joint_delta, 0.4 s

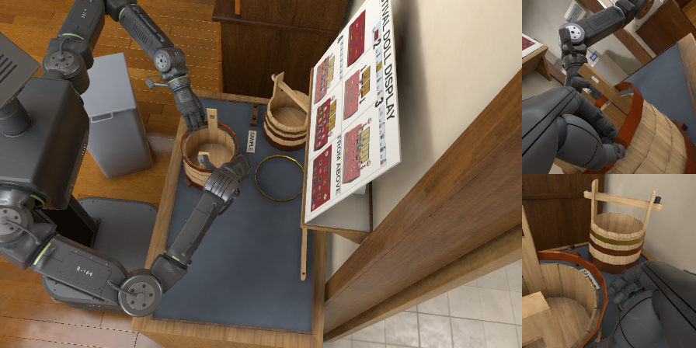R joints 68 21 -68 92 80 -59 34, 498 93 149, -38 39 -84, 76 65 -5, 57, tips 12 4 105, 18 74 105, 4 74 105, -11 74 102, -23 76 91. L joints 84 95 -98 137 113 -25 -42, 376 206 152, 23 -31 -92, -44 81 -38, 1, tips 13 -30 105, 16 -45 105, 4 -42 105, -11 -40 102, -23 -41 92. Torso joints 618. Base. Camera 571 -463 1183, 2 46 -89, 99 8 6

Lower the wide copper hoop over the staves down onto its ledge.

R498499498501496503504498t506502500i501499501m500500500r500500500l500500500 L497483504500472508532502t500499500i500497500m500498500r500497500l500498500 B500500500
